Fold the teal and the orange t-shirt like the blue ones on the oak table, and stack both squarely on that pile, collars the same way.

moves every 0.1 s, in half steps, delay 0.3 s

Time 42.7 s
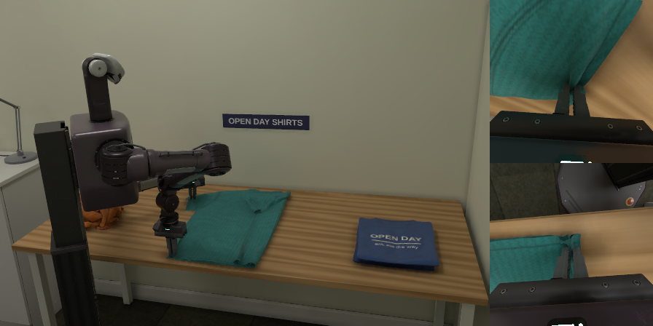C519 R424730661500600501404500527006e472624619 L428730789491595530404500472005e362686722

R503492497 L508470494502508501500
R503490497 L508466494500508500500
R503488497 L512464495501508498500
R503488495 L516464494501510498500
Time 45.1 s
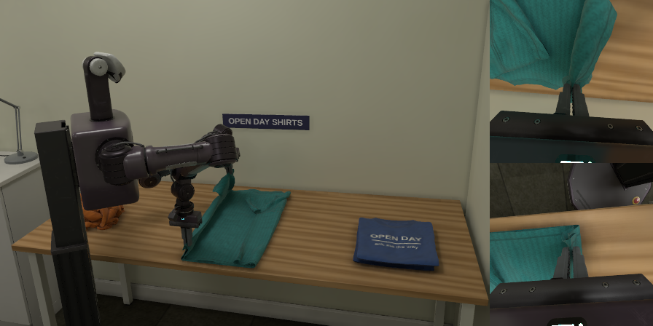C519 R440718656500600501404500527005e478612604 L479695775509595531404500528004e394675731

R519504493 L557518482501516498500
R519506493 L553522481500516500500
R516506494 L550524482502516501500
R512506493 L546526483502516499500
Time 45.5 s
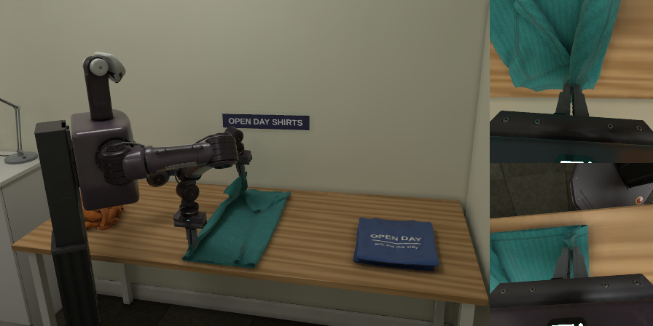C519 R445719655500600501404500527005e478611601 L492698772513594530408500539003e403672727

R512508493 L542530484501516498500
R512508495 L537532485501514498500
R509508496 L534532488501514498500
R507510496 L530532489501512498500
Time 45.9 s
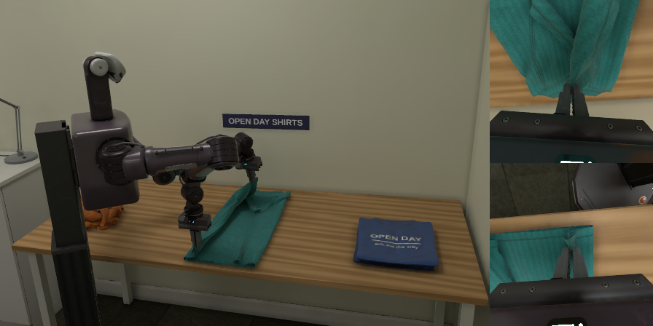C519 R448721654500600501404500527005e478612599 L502704769516594529413500549003e408670724

R507510496 L525534490500512500500
R507510496 L522534489500512500500
R505510497 L519532493500512500500
R503508497 L516530494501510498500
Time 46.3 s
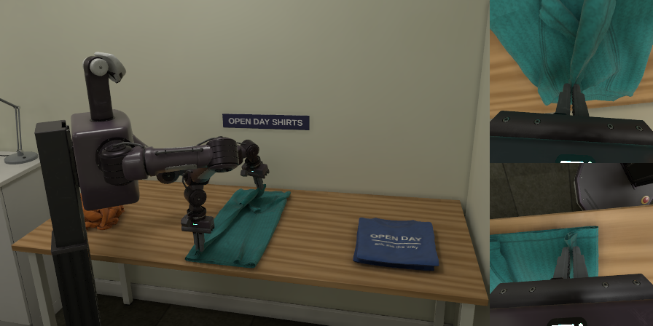C519 R450723653500600501404500527005e479613598 L510712766519594528418500557003e413667722

R503508497 L512528493501510498500
R503508497 L508528494502510501500
R501506498 L507524498502508501500
R501506498 L505520497501506498500e512494501
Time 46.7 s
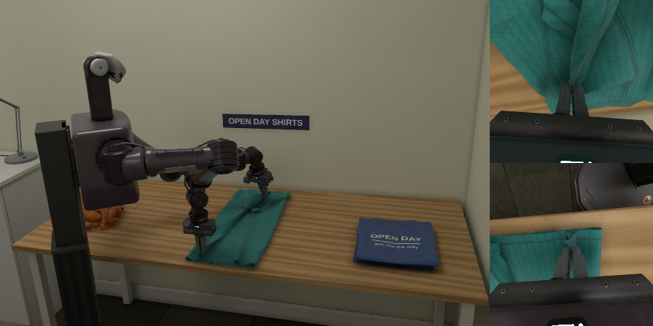C519 R452725653500600501404500527005e479614597 L514720765522594526423500564003e417665720

R501506498e500498506 L501516496501506498500e508498500
L499508496500504500500e508494500
L499500498
hold
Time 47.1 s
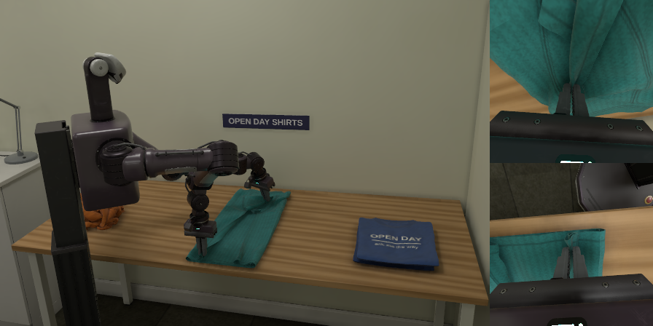C519 R452727652500600501404500527005e479615597 L516725764523594525427500568003e418664720

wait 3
R498500499 L496498499
L496496501
hold
R500498500
hold
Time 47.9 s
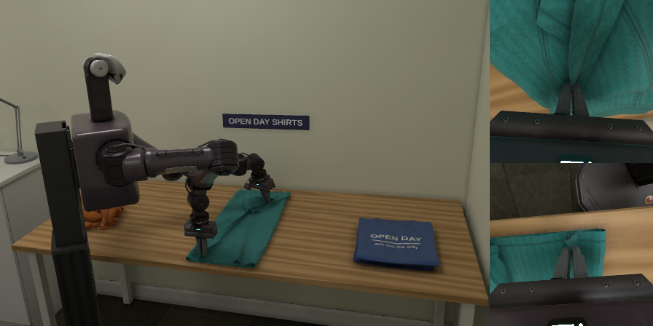C519 R452727652500600501404500527005e479614598 L517726764523594525427500569003e418664720

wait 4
R501500498500500500510 L499498496500500500512
R505500497500500500530 L502498494500500500532
R510500494 L507498489
R514498493 L510498486
R514498495 L507496488
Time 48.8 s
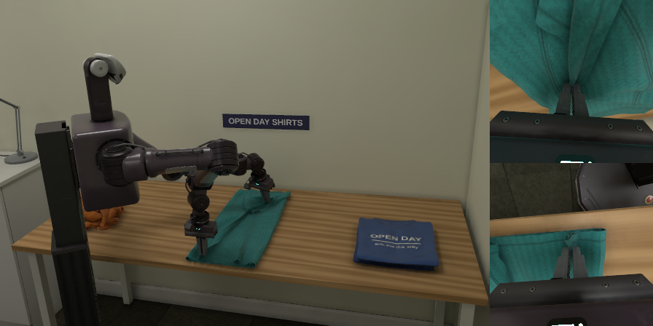C519 R453727652500600501404500527005e479614598 L517726764523594525427500569003e419663720

R509498496 L505496489
R510496494 L507494489
R516494494 L507492488
R519492493 L508490486
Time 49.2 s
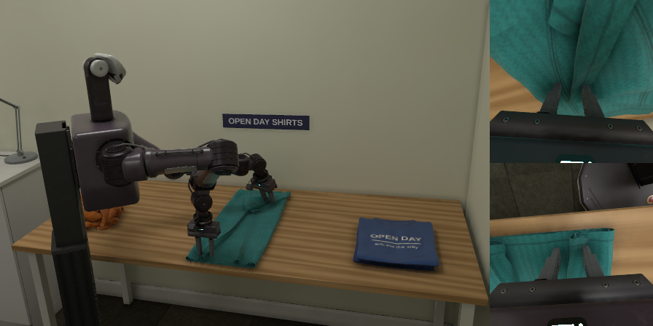C519 R456727652500600501404500527035e479614596 L519726762523594525427500569035e421662719

R519492493 L508490486
R518490494 L510488486
R518484494 L510484486
R516476494 L507476488502500499500
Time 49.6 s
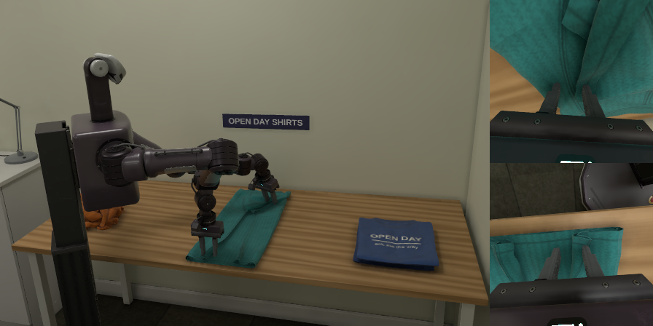C519 R459726651500600501404500527035e479613594 L521725760523594525427500569035e423660718

R514470493 L503466488505500495500
R509458496 L490456477505500495500
R505450497e496466493 L478446467505500495500
R503454497 L471438461505500495500
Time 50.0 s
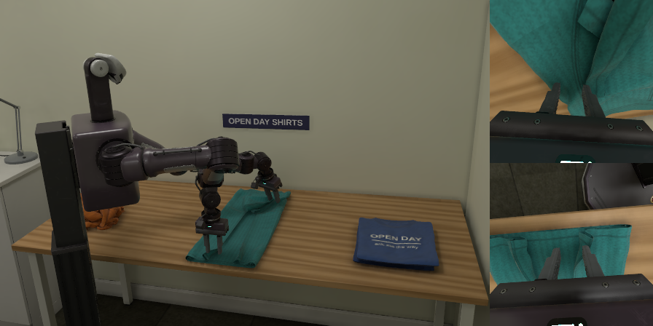C519 R464722649500600501404500527035e479609590 L524721757524594526427499569035e424659717

R501462498 L470432459503500495500
R500466500 L471432461503500495500
R501468498 L472436466505500497500
R498482499 L481460478
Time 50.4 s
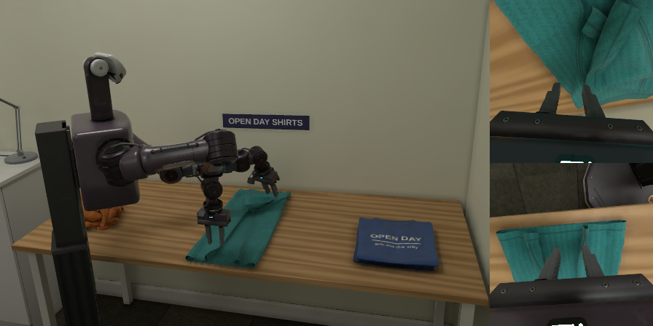C519 R466713649500600501404500527035e478603588 L521710751527592529427499569035e417666716

R498494499 L493486494
L500500500500500500500
hold
R498498499 L498496499
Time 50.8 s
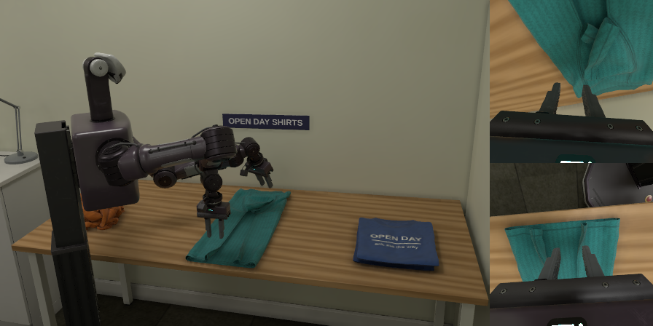C519 R466707649500600501404500527035e477600586 L516698744530590532428500569035e412670718

R498492499 L496490499
R498478499e499480504 L496478499e504480499
R498464499e501464504 L498464499e504462499
R498454499e501456504 L498452499e504452499
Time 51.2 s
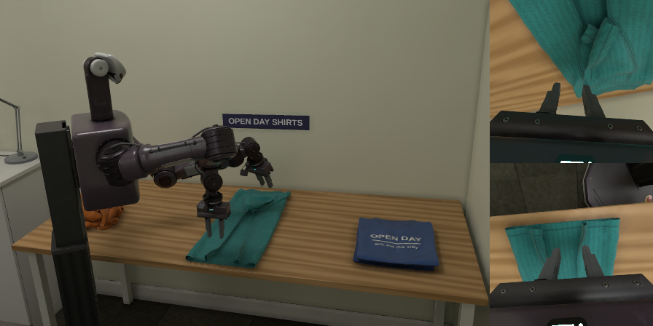C519 R466707649500600501404500527035e477600586 L516698744530590532428500569035e412670718

R498446499e500454500 L498446499e506452500
R498450499e500458500 L498450499e507454498
R499460498e501462502 L498458499e505456497
R498460499e501460502 L498458499e505456497
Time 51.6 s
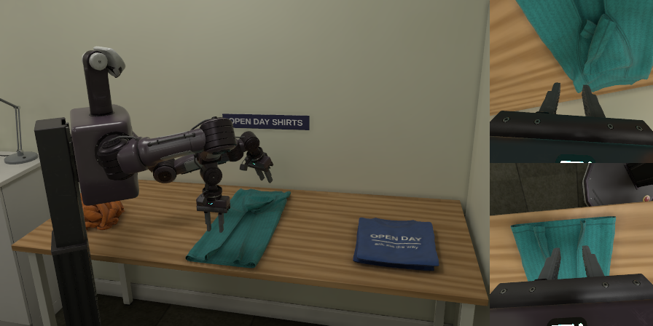C519 R466700649500600501404500527035e477593586 L516691744530590532428500569035e412664718

R498458499e501460502 L498456499e504456499
R496458499e501462502 L496458499e505456497
R496460499e501462502 L496460499e505456497
R498458499e501462504 L498458499e505456497
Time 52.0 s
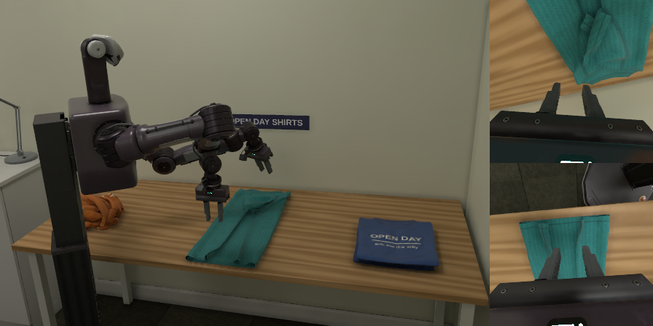C519 R466690649500600501404500527035e477583585 L516681744530590532428500569035e412655718

R498458499e501462502 L498458499e504456499
R498462499e501464504 L498462499e505456497
R498472499e502468507 L496470499e503458497
R498486499 L496484499e503474497
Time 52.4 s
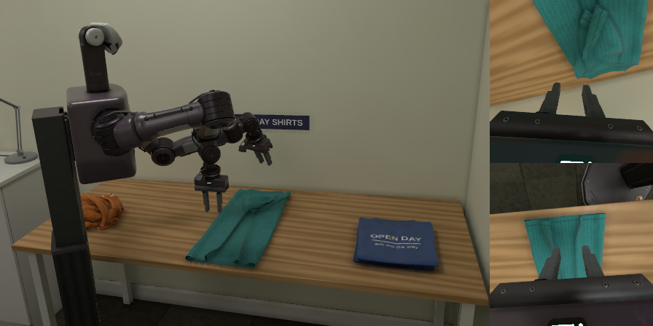C519 R466681649500600500404500527035e477574585 L516672744530590532428500569035e412646718

hold
hold
hold
hold
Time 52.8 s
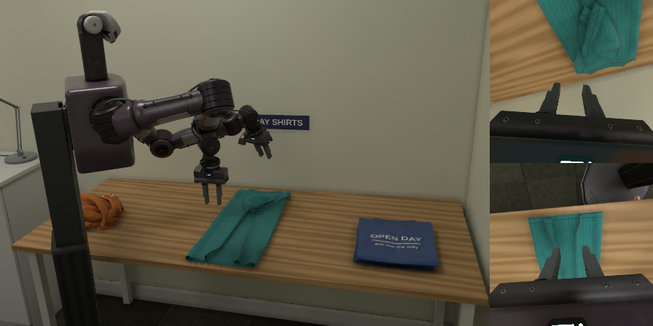C519 R466675649500600501404500527035e477567586 L516665744530590532428500569035e412638718

hold
B501497503
L498498499 B502492511
B503484521
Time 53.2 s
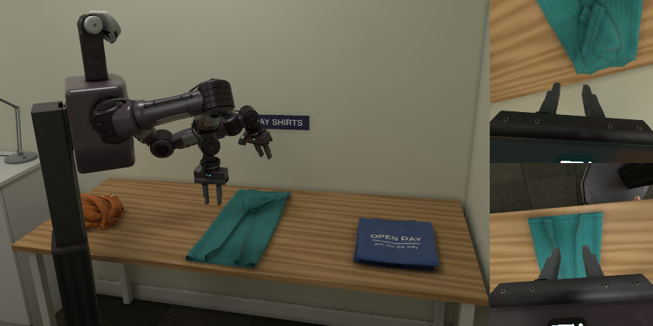C519 R466675649500600501404500527035e477568586 L516666744530590532428500569035e412638718

B504477531
B506470540
B508464548
B510458556
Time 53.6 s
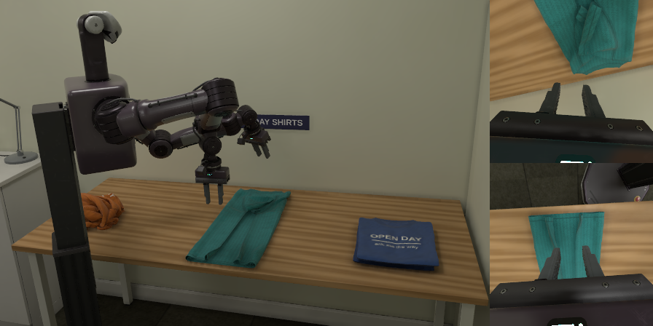C519 R467675650500600500403500522035e481568587 L513666747528590533425500566035e411638716

B511453562
B512449568
B513447572
B514445576
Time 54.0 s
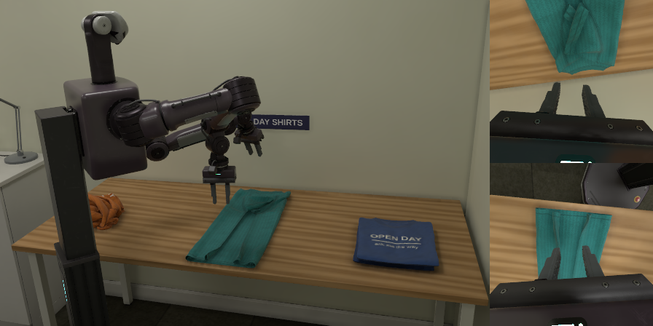C519 R474675650500600501400500507035e496568590 L504666753523590537415500553035e408638708

B514443578
B514442579
B515442578
B514443576
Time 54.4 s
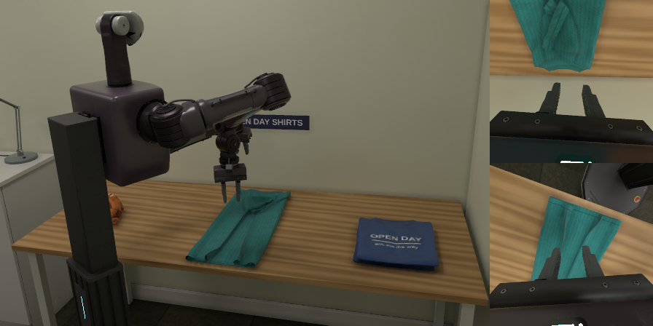C519 R483675654500600501401500484035e517568600 L489666761514590541405500532035e405638696

B513445573
B512449569
B512453565
B510457558
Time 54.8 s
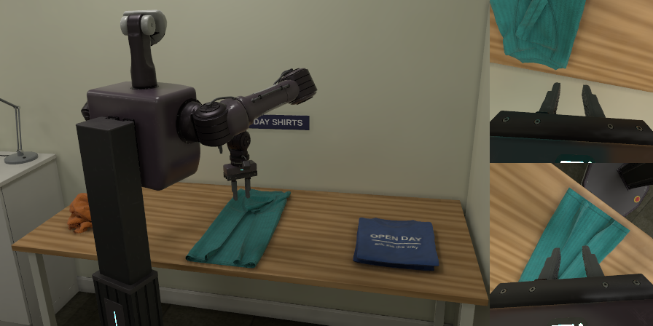C519 R492675659500600501408500461035e537568615 L472666764503590543400500509035e406638681

B509462550
B507468543
B505475534
B503482524
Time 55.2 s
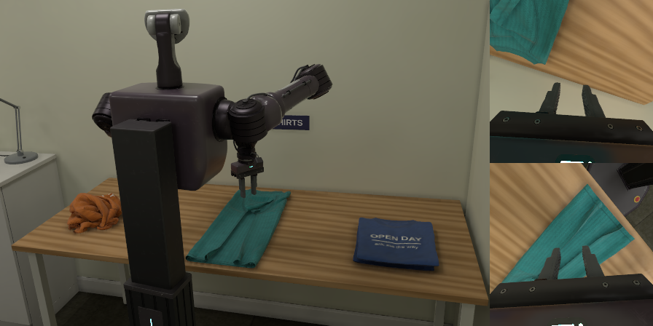C519 R498675666500600500418500443035e553568635 L456666765494590543401500488035e410638668

B502490514
B501496506
hold
hold
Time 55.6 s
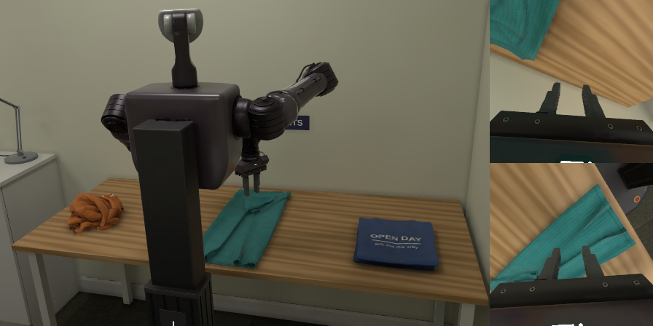C519 R500675668499600500423500436035e557567641 L451666764491590543402499480035e412638664

hold
hold
R501500496
R499506489500496500500
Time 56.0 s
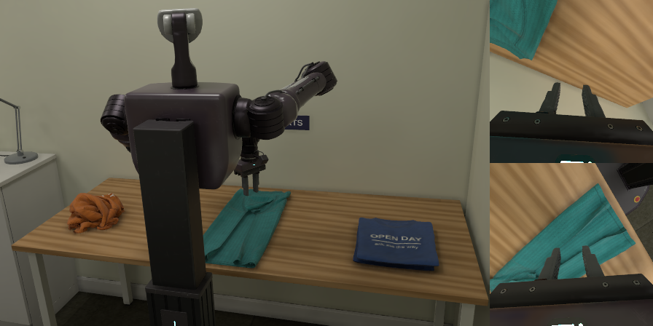C519 R499675669500600500423500436035e557567642 L449666764491590543402500480035e412638664

R497516479500490500503
R498526470500482500500
R496534462500478500504
R498540454500474500500
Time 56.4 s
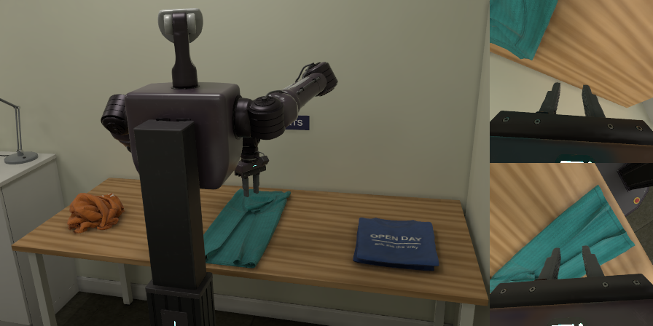C519 R499677667500600500426500433035e558568642 L450666764491590543402500480035e412638664

R497544449500472500500
R497546449500472500500
R496546447500472500504e503548503
R496546447500470500500e504548501
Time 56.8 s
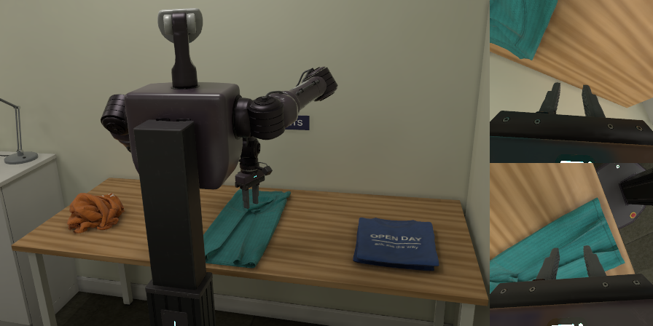C519 R499684659500600500438500422039e558572643 L450666764491590543402500480035e412638664

R497546449502472501500e505548497 Le505500505
R498542454500474500500e513554491
R497536458500476500500e509552488
R499528467500482500500e505540489
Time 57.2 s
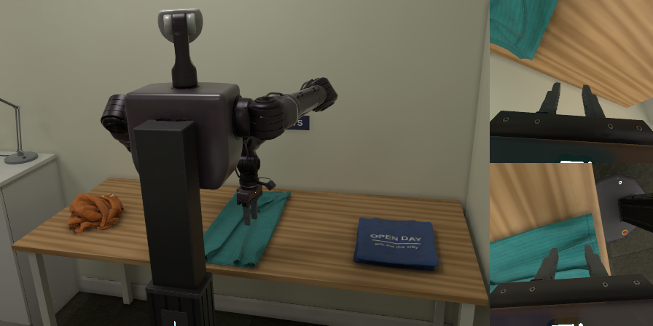C519 R498695648500600500457500410043e558581644 L450666764491590543402500480035e412638664

R498520477500488500503e507530489
R499510487
hold
hold
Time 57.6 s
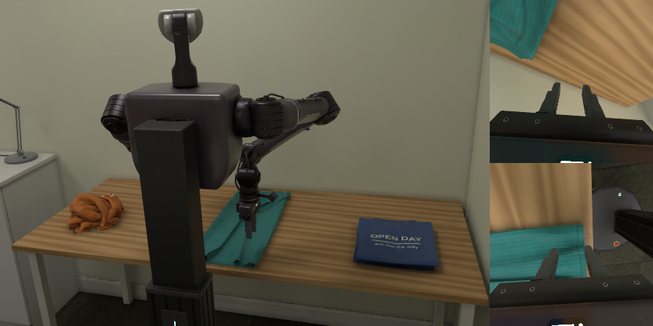C519 R498703640500600500472500404043e560591642 L450666764491590543402500480035e412638664

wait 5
R496500499
hold
R499498498
hold
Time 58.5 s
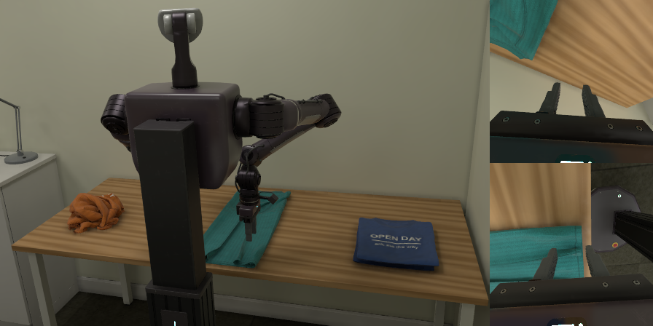C519 R498703639500600500473500404046e561593641 L450666764491590543402500480035e412638664

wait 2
L500496500502502501500
L503488505508504502500
L509478513515510506500
L515468521523516508500
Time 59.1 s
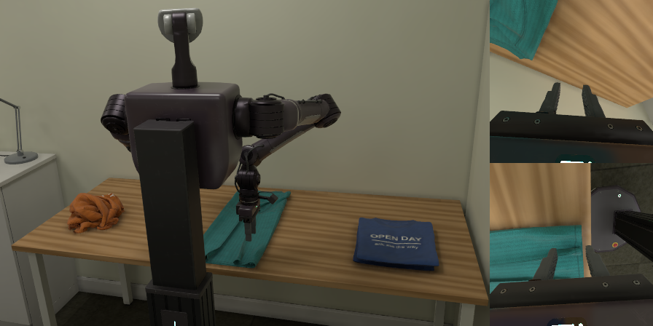C519 R498703639500600500473500404046e560594641 L450666764491590543402500480035e412638664

L525458523530520510500
L538452521536528512500e471494509
L552450514538536512500e464494509
L570454500540542513500e461492508
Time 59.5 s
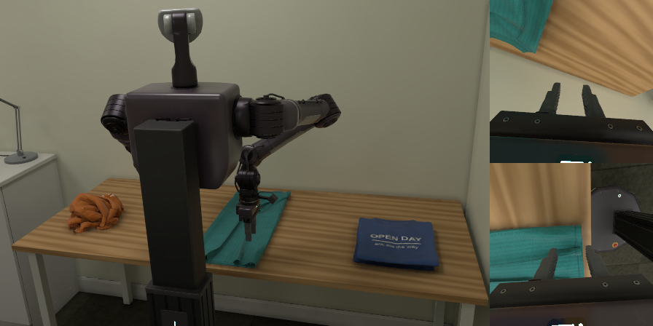C519 R498703639500600500473500404046e560594641 L452661767491584553401497487035e410638664

L588464480540550513500e457492507
L601482455536558512500e453490506
L612506422532566513500e449488503
L613534389524572511500e446486502
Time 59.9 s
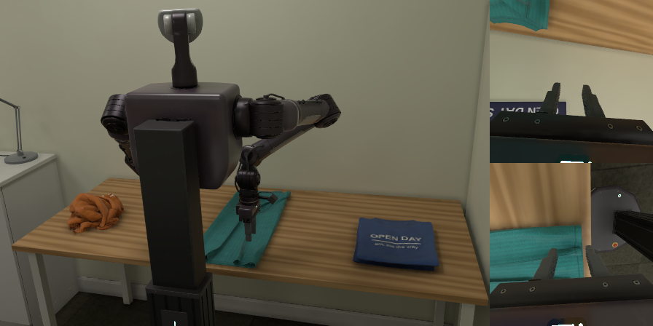C519 R497703639500600500473500404046e560594641 L464651770500565576401488511035e401637666

L604566352512578509500e442486499
L587594316501580511500e441482497
L562614285489580511500e445478498
L533618262475578516500e455472505
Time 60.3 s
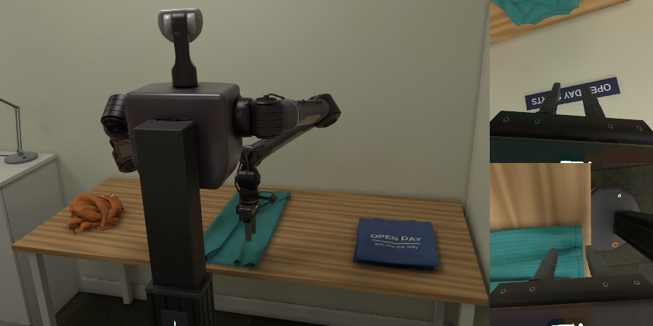C519 R498703639500600500473500404046e560594641 L488653754535548581419472551035e389634667

L501610256464570526500e474466518
L468596278463556536500e496460530
L439580320472544544500e509458536
L411566360478534550500e517458536
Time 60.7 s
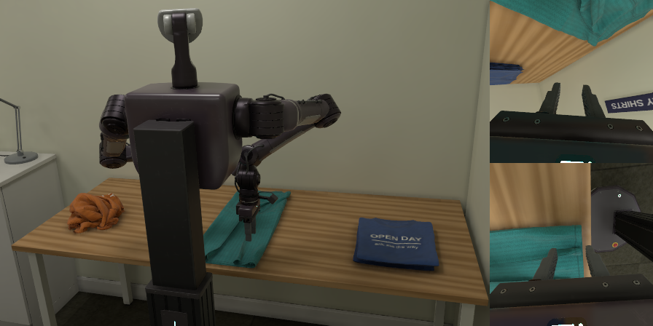C519 R497703639500600500473500404046e560594641 L502679702570561538472475593035e376627667

L392554394486528552500e518458534
L382544423493522550500e517460529
L378534445498518547500e516462525
L381522464501514544500e515466523
